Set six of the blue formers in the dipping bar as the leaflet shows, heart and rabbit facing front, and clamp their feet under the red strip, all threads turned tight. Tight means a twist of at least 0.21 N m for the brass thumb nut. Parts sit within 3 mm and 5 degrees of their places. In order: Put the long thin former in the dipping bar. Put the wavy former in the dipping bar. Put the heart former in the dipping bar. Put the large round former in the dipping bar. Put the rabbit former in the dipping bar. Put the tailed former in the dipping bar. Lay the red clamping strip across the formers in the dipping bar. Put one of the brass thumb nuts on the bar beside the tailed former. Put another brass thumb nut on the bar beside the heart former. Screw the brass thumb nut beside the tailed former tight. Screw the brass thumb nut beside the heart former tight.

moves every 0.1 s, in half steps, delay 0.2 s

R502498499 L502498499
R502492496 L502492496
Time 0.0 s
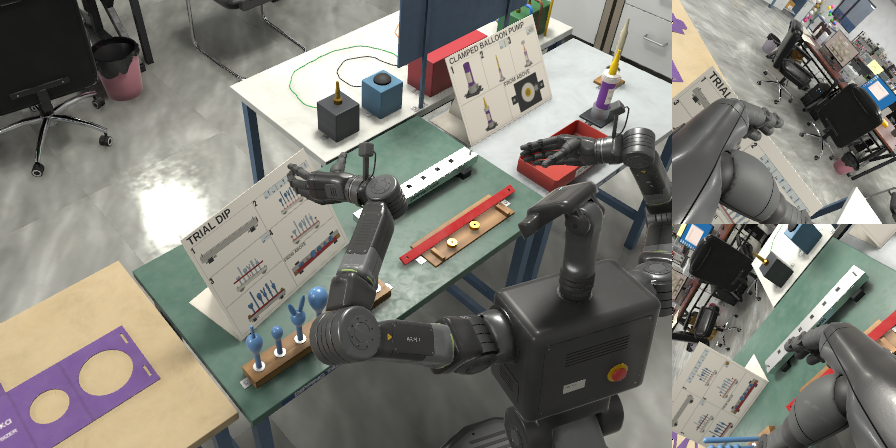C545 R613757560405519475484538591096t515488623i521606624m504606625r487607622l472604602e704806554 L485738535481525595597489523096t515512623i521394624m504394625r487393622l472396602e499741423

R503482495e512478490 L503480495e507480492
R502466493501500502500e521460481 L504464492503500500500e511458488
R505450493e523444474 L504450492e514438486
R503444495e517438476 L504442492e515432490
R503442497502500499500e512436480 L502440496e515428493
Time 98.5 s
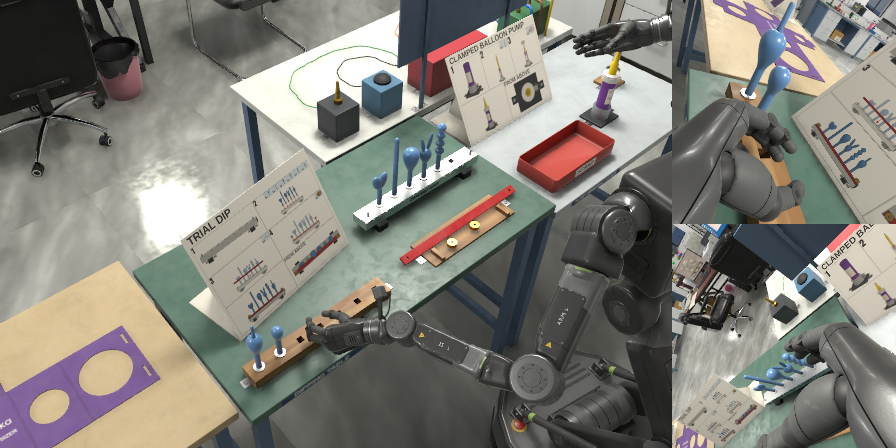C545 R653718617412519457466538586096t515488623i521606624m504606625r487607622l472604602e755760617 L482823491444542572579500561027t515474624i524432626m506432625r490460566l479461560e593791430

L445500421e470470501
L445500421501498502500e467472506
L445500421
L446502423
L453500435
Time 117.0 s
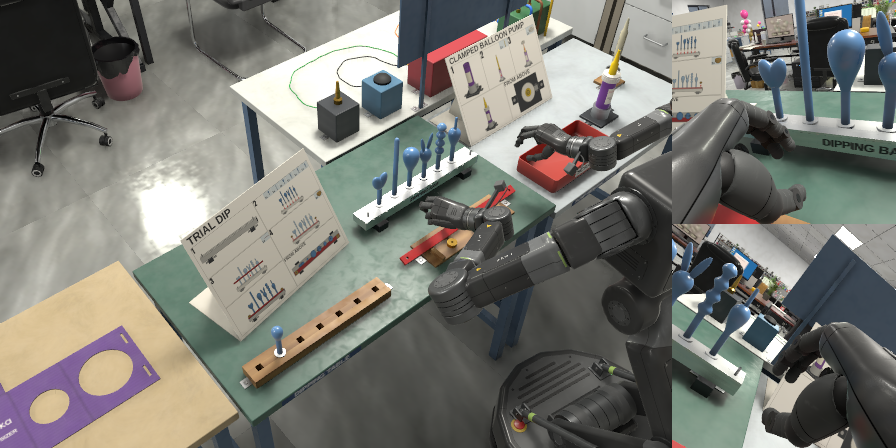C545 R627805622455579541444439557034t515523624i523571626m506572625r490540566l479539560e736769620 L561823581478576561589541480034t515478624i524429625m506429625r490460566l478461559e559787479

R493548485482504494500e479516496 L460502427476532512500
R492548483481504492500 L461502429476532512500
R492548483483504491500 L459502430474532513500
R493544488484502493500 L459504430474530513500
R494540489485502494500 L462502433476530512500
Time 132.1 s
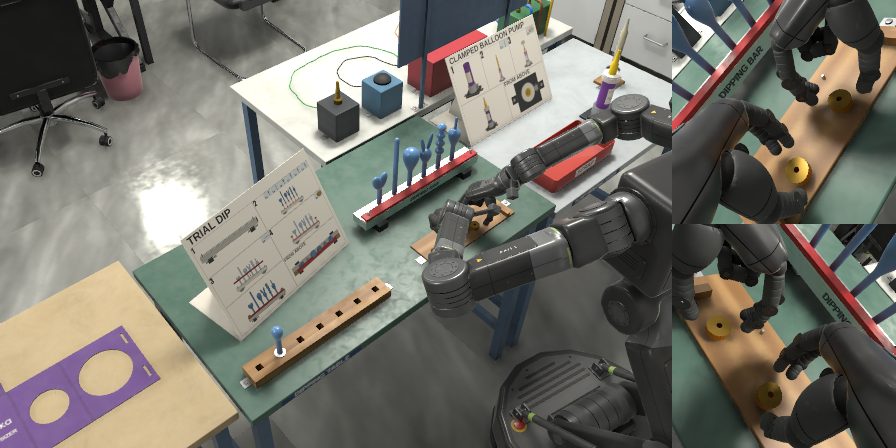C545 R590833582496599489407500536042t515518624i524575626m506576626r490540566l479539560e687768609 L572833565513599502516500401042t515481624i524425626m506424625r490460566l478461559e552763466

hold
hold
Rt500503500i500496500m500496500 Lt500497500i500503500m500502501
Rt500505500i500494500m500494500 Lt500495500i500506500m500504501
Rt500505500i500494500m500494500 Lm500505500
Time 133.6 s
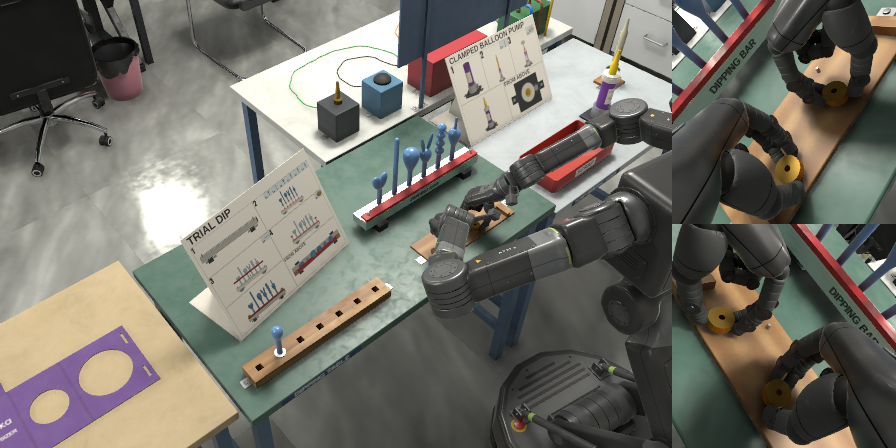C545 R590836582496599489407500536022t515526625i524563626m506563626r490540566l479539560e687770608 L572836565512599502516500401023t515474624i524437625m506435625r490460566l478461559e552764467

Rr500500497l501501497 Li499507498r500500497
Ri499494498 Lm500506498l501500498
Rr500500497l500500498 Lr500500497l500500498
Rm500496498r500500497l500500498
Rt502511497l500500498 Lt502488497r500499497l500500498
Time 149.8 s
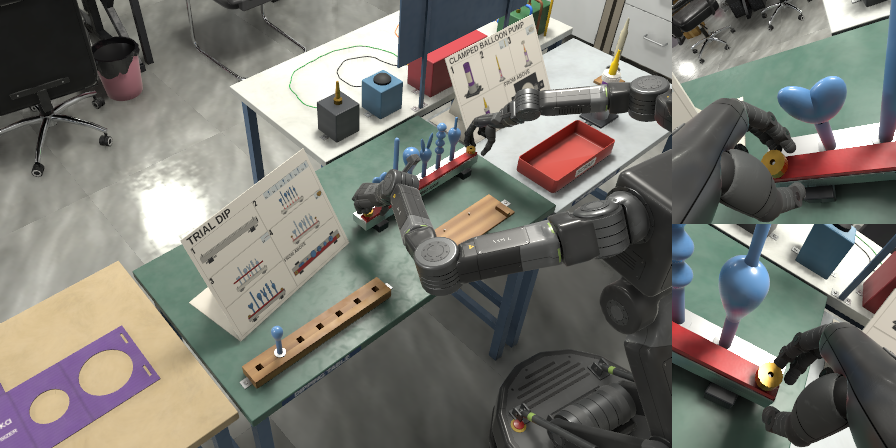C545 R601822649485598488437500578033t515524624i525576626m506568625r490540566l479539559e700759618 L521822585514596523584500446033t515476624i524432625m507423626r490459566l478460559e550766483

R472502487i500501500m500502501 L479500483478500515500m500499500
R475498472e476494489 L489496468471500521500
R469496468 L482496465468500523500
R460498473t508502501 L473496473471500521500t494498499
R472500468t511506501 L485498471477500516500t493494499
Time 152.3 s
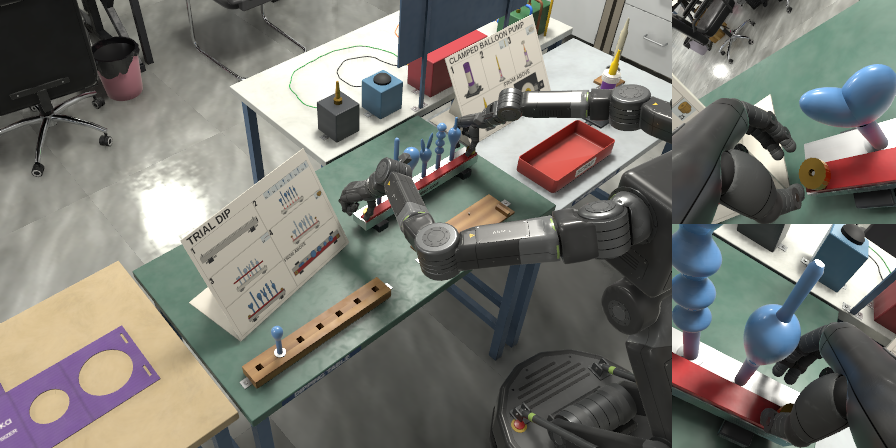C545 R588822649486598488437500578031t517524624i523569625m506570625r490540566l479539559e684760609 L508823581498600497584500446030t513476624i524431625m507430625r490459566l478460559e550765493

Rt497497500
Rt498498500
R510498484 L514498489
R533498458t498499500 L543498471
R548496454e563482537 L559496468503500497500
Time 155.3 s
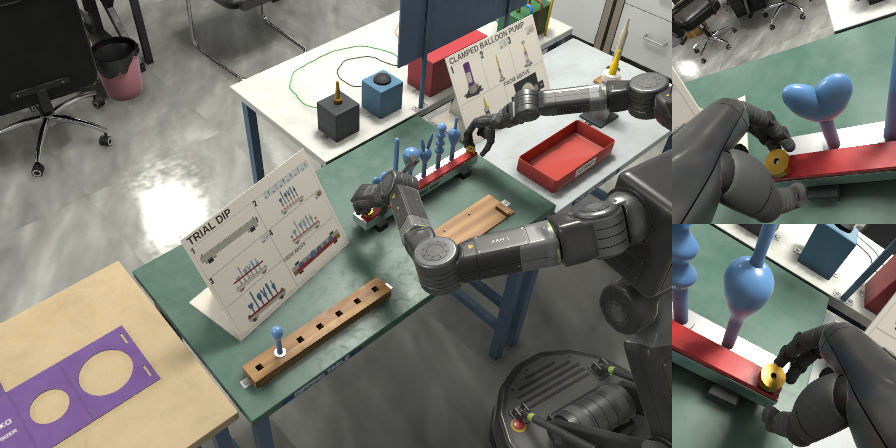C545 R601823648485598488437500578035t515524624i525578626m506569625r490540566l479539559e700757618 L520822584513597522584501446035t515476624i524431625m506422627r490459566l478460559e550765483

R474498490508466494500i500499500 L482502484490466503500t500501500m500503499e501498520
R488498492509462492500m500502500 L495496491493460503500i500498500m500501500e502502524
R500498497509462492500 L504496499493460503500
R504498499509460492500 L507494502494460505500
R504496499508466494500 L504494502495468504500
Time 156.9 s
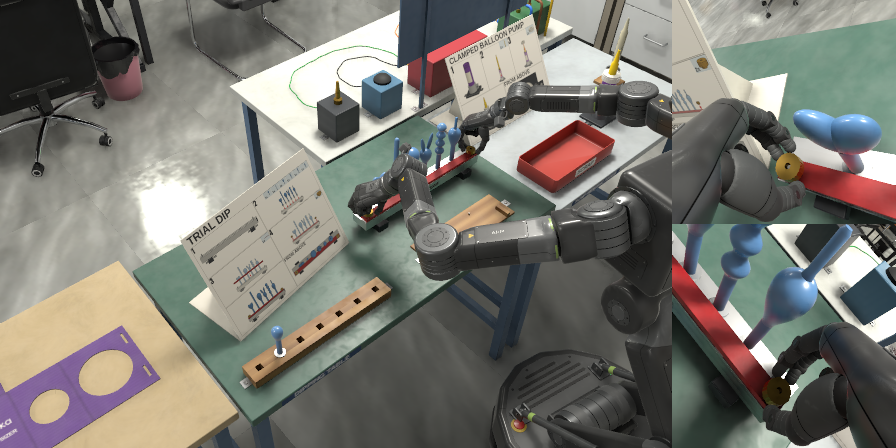C545 R595823648497600494412501547028t515526624i524568625m506568625r490540566l479539559e691760613 L516822583503599513599500483028t515474624i524432625m507432625r490459566l478460559e551767494

Ri500501500m500496500 Lt500497499i499501500m500502499
Rt500504499i500498499m500499499 Lt501487496i499506498m499507497r500500498l501500498
Rt501515497i499493498m500495498r500500498l500500498 Lt501483494i499508497m499510496r500500497
Rt501519495i499491498m500493497r500500497 Ll501500497
Ri499491498m500492497r500500497l501500497 Lt501485496i499508498m500509497r500500497
Rt501517495i498490497m500491497r500500497 Li498508498r500500497l500500498
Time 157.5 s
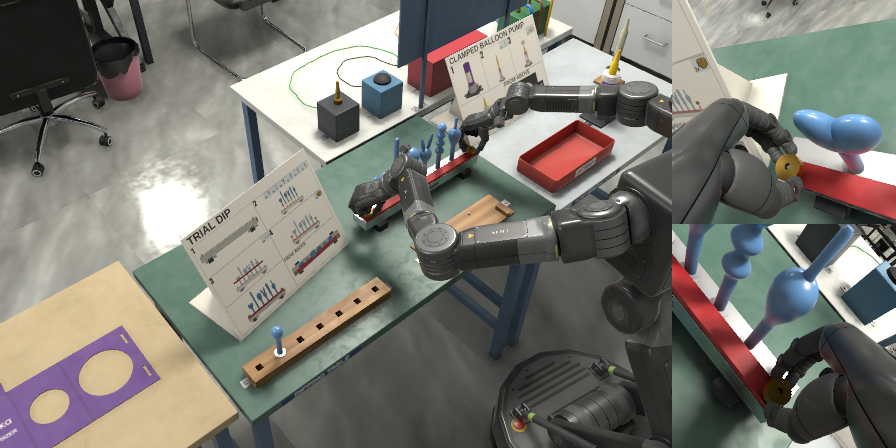C545 R595823648497600494412501547021t515529624i524565625m506564625r490540565l479539558e691760613 L516823583503599513599500483020t515470624i524435625m506435625r490459563l479460557e551767494

Rr500500497l501501498 Ll500500498
Rm500492497r500500497l500500498 Lr500500497l500499498
hold
Rr500501497l500500498 Lr500499497l500499498
R503496497500508500500 L503496500498506501500
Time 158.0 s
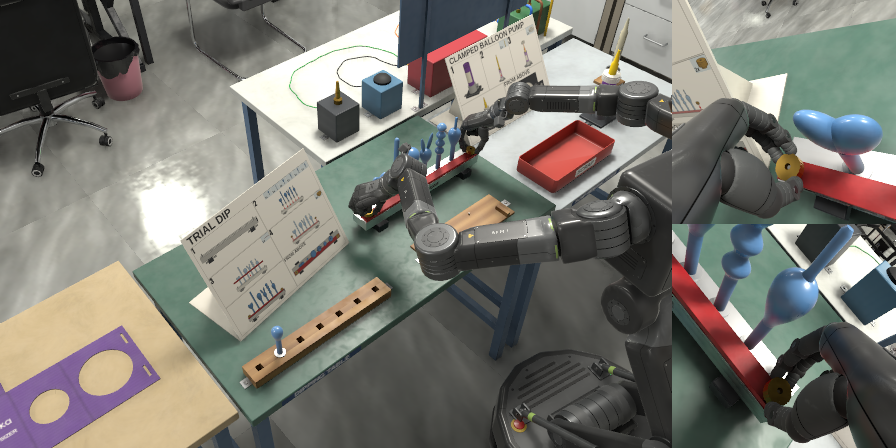C545 R595823648497600494412501547020t515529624i523564625m506563625r490540560l479540555e691760613 L516823583503599513599500483020t515470624i524435625m506435625r491460559l479460554e551767494

R503496497500516500500r500501498l500501498 L503496500496514501500
R503496497500520500500 L503496500496520501500r499499499l500499498
R503496497501522502500t503517495r500501498l500501498 L503496500497522500500
R504496499501522502500e494484502 L504496499498524501500
R503496500500522500500 L504496499498524501500t500482494i499509497m500509497r500499499
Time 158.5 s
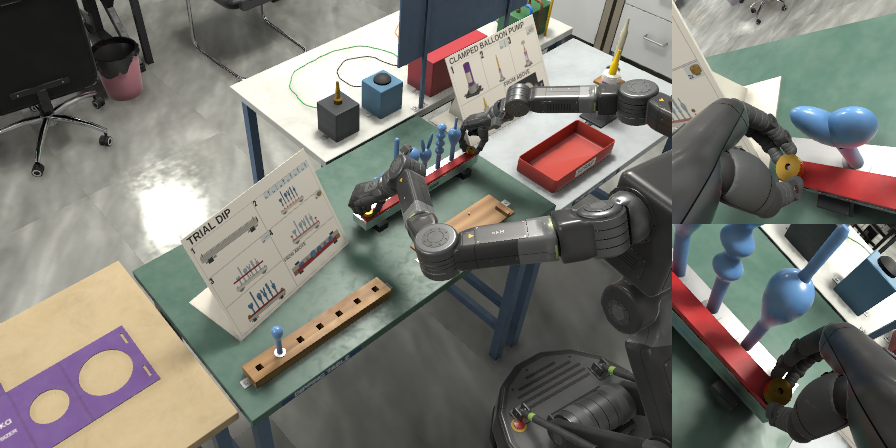C545 R595823648497600494417501555020t513529624i523564625m506564625r490541557l478541552e691759614 L516823583503599510597499474020t516470624i523435625m506435625r490458557l478458551e550766493

R503496500500522500500t506520494i499490497m499490496r500501499l500501500 L504496499497522503500t499479493i499511497m500510497
R504496499500524500500t507522492i499489496m499489495 L504496502497522503500t499477492i499513497m500511496
R504496499500524500500t508525491i498488496m499487494 L504496502498522501500t497477491i499513496
R504498499500522500500 L504498502498524501500
R503496500500522500500 L504498502498524501500i498512496
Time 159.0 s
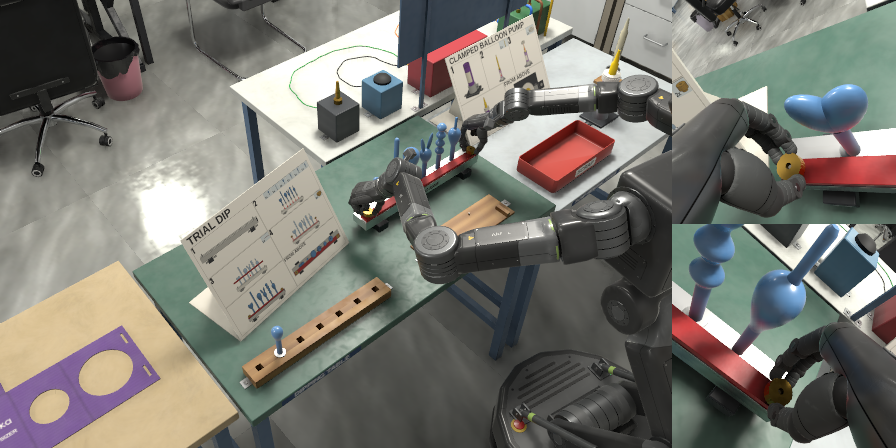C545 R595823648495600495428500570019t512530624i525563625m506564625r490543556l478542551e690756614 L516822583504600507590500457019t518470624i524435625m506436625r490457556l478458551e550765491

R503496500502522499500t509524491 L504496502497524503500
R504496499502524499500 L506496501497522503500
R504496499500524500500t511524491 L506496501497522503500t496478492
R504496499500524500500 L506496501498524501500
R504496499500524500500 L506496501498524501500
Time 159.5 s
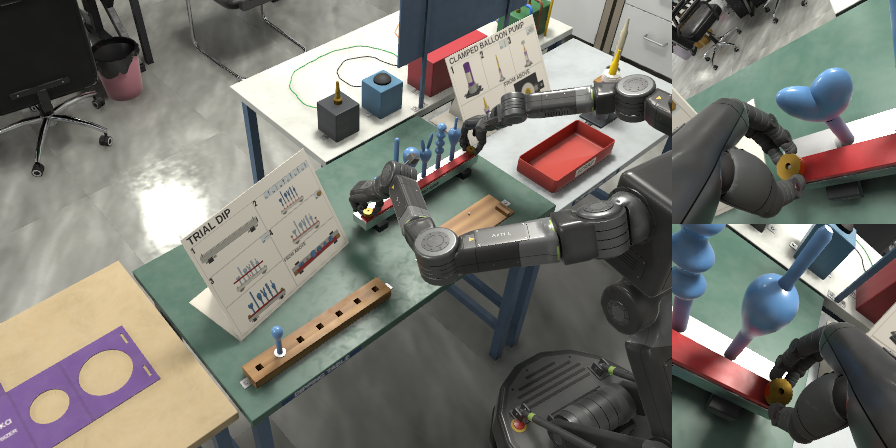C545 R595823648495600496442500581019t511530624i525563625m506564625r490543556l478542551e688755613 L516823583503600504581500441019t518469624i524435625m506436625r490457556l478458551e550765489

R504496499500524500500 L506496501498524501500
R504496499500522500500t512524491 L506496501498522501500t495478492
R504496499500516500500 L506496501498516501500
Lt494478492
Rt513524491i497487495
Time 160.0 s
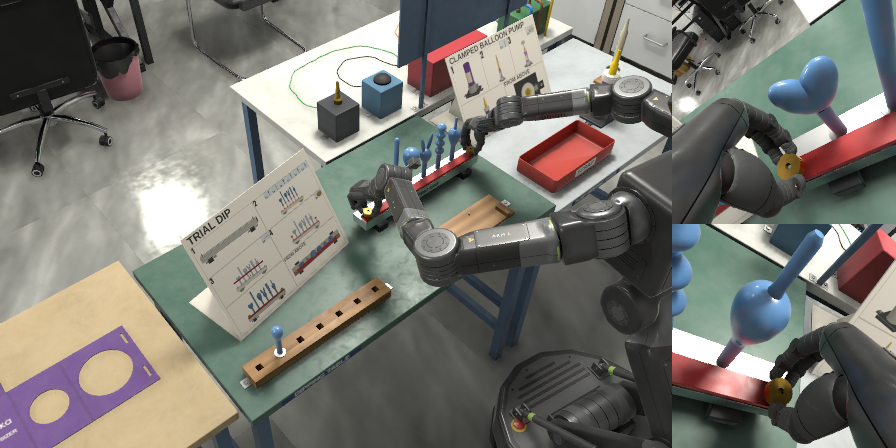C545 R595823648494600497457500590019t511530624i525563625m506564625r490543556l478542551e685755611 L515823583503600502569499428019t518469624i524435625m506436625r490457556l478458551e550764488

Rt512525491i497486495m500490496
Lt493478491
R500496497500504500500 L506498501500506500500
R499496496501512502500 L506498501498514501500
R499496496501518502500 L506496501498520501500t492478492
R499496496500520500500 L506496501500522503500
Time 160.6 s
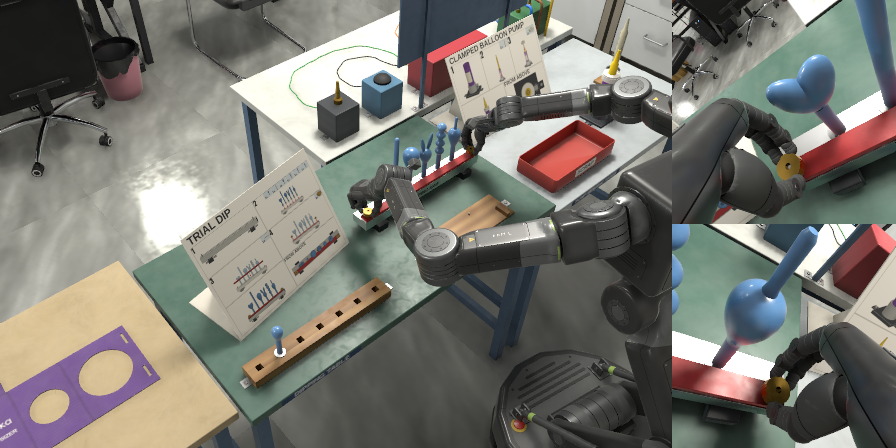C545 R596823648494600497460500591018t513530624i525564625m506562624r490543556l478542551e685755611 L516823583502600502568499426019t518469624i524435625m506436625r490457556l478458551e550764488

R499496496500518500500 L506496501500518503500
Rt514525490i496485495m499491496 L506498501498512501500
Lt491478491m501510496
hold
hold
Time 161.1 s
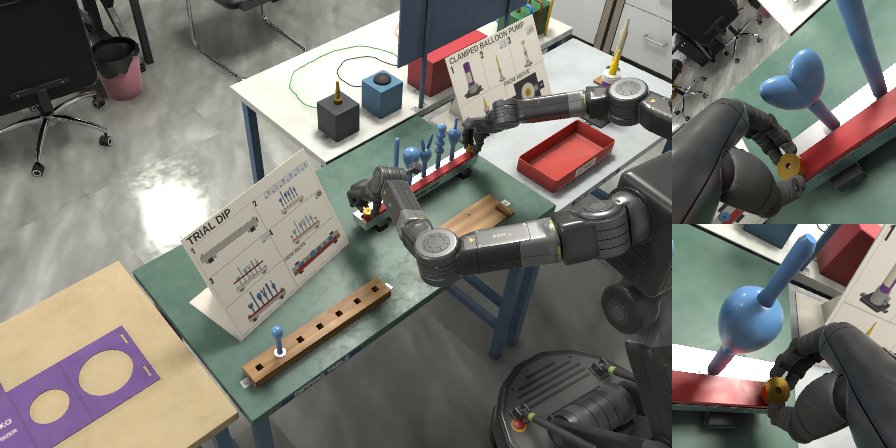C545 R596823648494600499472500596018t512530624i525564625m506562624r490543556l478542551e682755609 L515823583501600500558500418019t518470624i524435625m506437625r490457556l478458551e550764487

Rt509514496i498491497m500495498 Lt494487496i499507498m500506498
Rt501501500i500499500m500499500 L506496501t500499500i500501500m500501500
Rt500499500i500501500m500501500e495510494 Lt500501500i500499500m500499500e497494500
Rt501499500i500502500m500502500 Lt500501500i500498500m500498500
Rt502499500i500502500m500502500 Lt499501500i500498500
Rt502498500i500503500m500502500 Lt500502500i500497500m500498499
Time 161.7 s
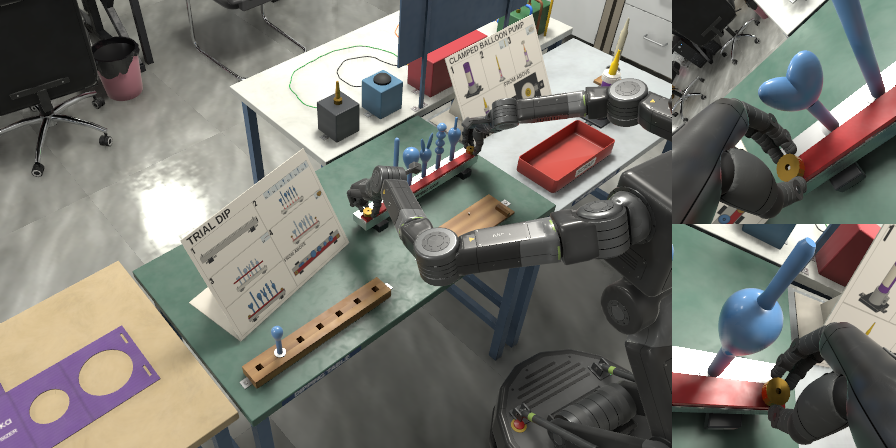C545 R596823648494600499472500596022t511528624i524566626m505563625r490543556l478542551e682756609 L516822583501600500557499418023t518472624i524434625m506434626r490457556l478458551e549763488

Rt502493500i500506500m500508500r500499502l500499501 Lt499506500i500495500m500494499r500502502l500501501
R502498499t502494500i500505500m501509500r500498506l501498505 Lt498506500i500496500m500493499r500502506l501502505
Rm501506501r500499504l500499503 Lm500496500r500500505l500502504
Rr500498504l501499505 Lr500500503l500500504
Rt501500501r500499505l501499504 Lr500500502l500501504
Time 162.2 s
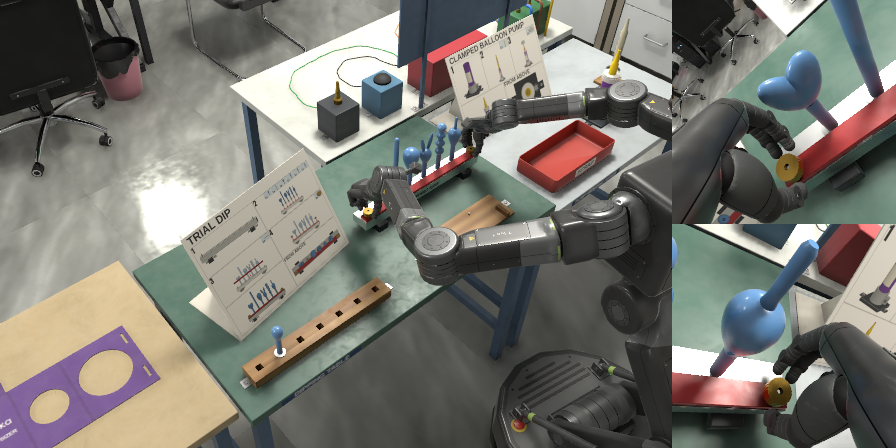C545 R595823648494600498472500596036t514521624i524572626m506572625r490541560l478540554e682757609 L516822583501600500557499418035t516478624i524428625m506427625r490459560l479460554e549763488

Rm500499500 Lm501501500r500500502l501501504
Rr500501503l500500502e500510497 Lt499500500r500500502
Rr500500502l500500501 Lr500500502
Lr500500502l500500501
hold
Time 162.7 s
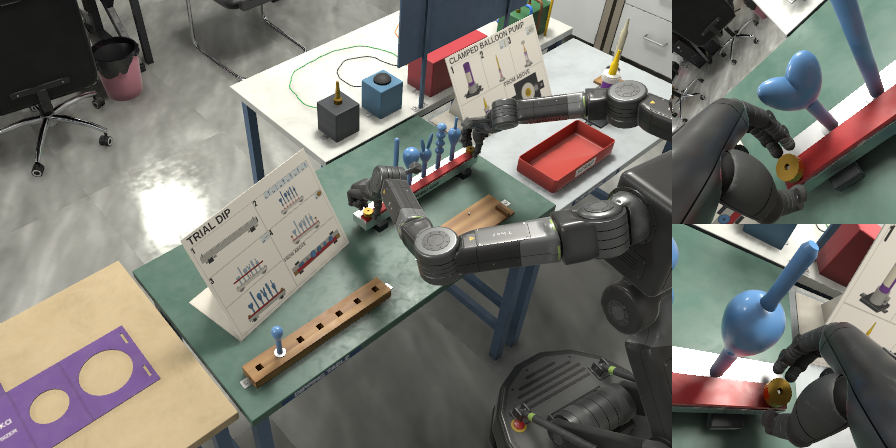C545 R595823648494600498472500596037t514521625i524572626m506572626r490540565l479539559e682757609 L516822583501600500557499418036t515479624i524428625m507428625r490459563l479461559e549763488

Lr500501501
R504496499 L503494497r500501501
R505480496 L505478496
R506460495 L506458495
R513446487503498503500 L520444489504500502500
R521444475505496503500 L533444481507498505500
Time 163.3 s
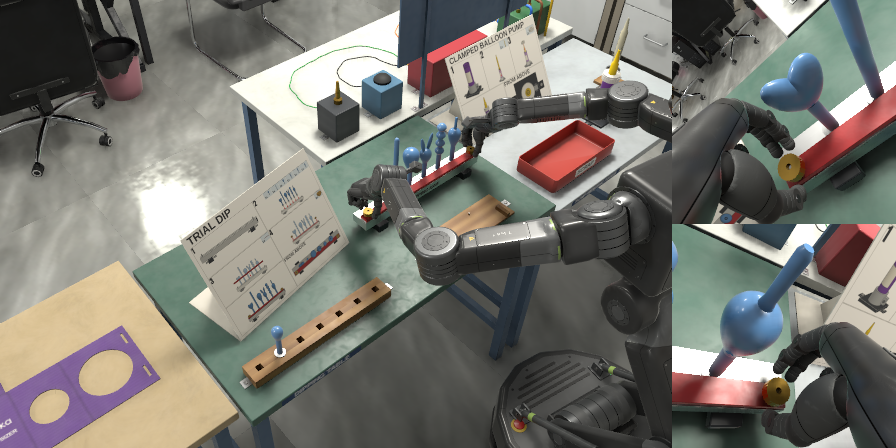C545 R595821648494600498472500596036t515521625i524572626m506572626r490540566l479539559e683757609 L516820583501600500557499418036t515479624i524428625m507428625r490460566l479461560e549762487

R538450454512492508500 L558450467512496511500
R553456435517486512500e577468538 L579456455517492515500
R566462422521482514500e587472538 L594462448520492515500
R566464419523482515500e577476528 L597464448521492514500
R555470431518486513500 L582470455518492513500
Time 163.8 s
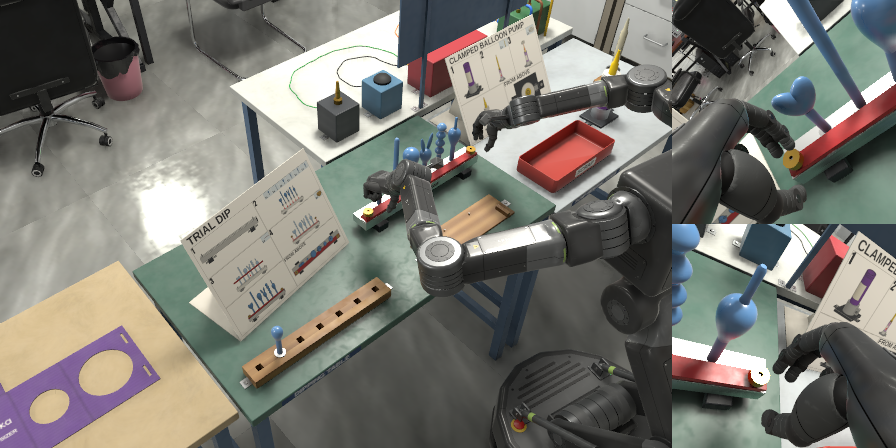C545 R603809639488599507466489593036t515521625i524572626m506572626r490540566l479539559e694751616 L527809577493599509559511420036t515479624i524428625m507428625r490460566l479461560e549758476

R541478449515488509500 L562476466513494510500
R523488471 L535488482507496505500
L516496495
R503498497500500500500
hold
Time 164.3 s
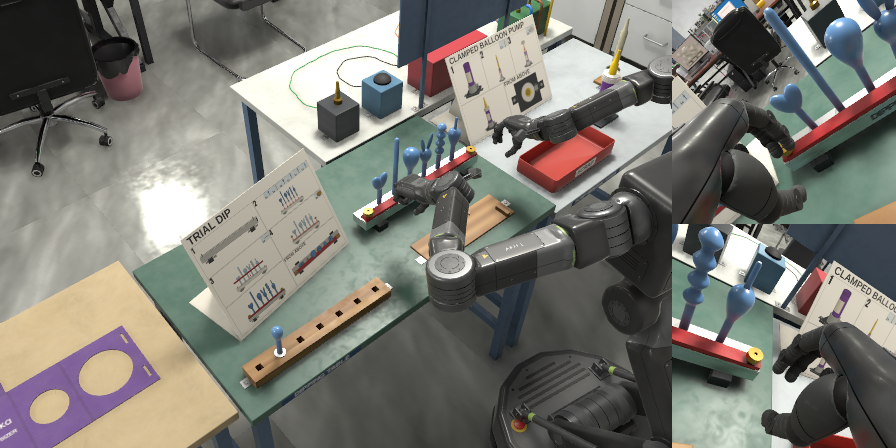C545 R613804626478596518459475587036t515521625i524572626m506572626r490540566l479539559e708747621 L542803569484597520561526425036t515479624i524428625m507428625r490460566l479461560e552754463

R503498500
hold
hold
L502496499
hold
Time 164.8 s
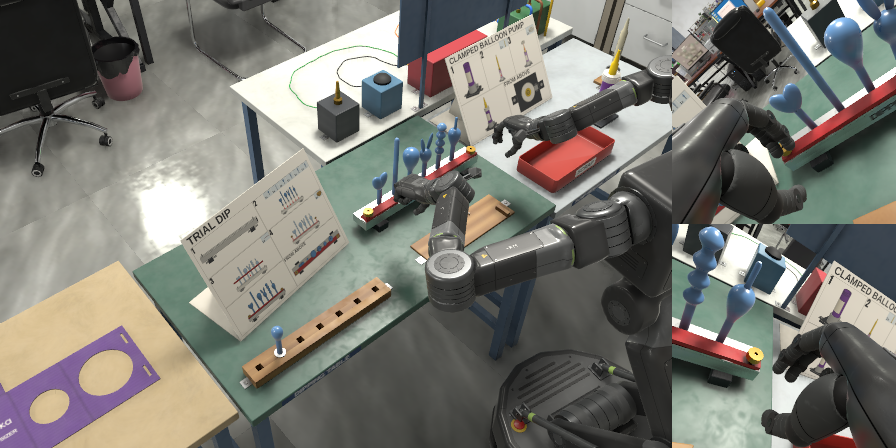C545 R613804626478596518459475588036t515521625i524572626m506572626r490540566l479539559e708747621 L542804569484597519562525425036t515479624i524428625m507428625r490460566l479461560e552754463

hold
hold
hold
hold
hold
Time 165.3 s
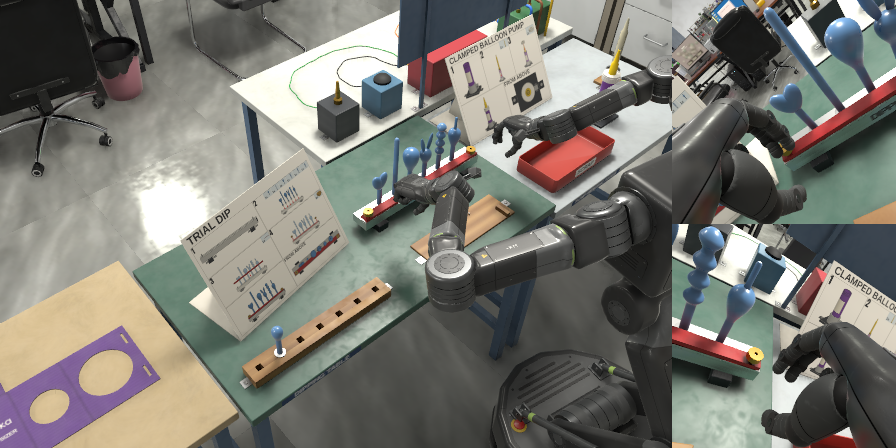C545 R613804626478596518459475588036t515521625i524572626m506572626r490540566l479539559e708747621 L542803569484597519562525425036t515479624i524428625m507428625r490460566l479461560e552754463

done
